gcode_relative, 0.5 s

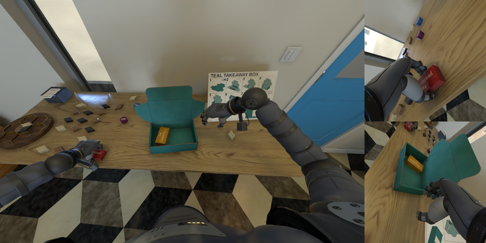R 479 -191 167, 15 -8 -99, 44 90 0, 50, tips 15 14 124, 21 79 125, 4 79 125, -13 80 122, -27 82 109. L 470 416 18, 17 28 -95, -96 26 -10, 48, tips 13 -11 125, 24 -73 126, 6 -74 126, -10 -41 66, -22 -39 60. Base. Head -6 49. Camera 127 -9 614, 65 -7 -76, -11 -99 0

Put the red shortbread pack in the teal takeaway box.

T2 G91 G1 X0.4 Y-0.1 Z28.1 A0.0 B0.0 C0.0 S30.7
T2 M100 (thumb) 0.0 -11.5 -1.3
T2 M100 (index) -0.4 6.2 -1.3
T2 M100 (middle) 0.1 5.3 -0.9
T2 M100 (ring) 0.1 0.0 -4.6
T2 M100 (little) 0.8 0.0 -3.6
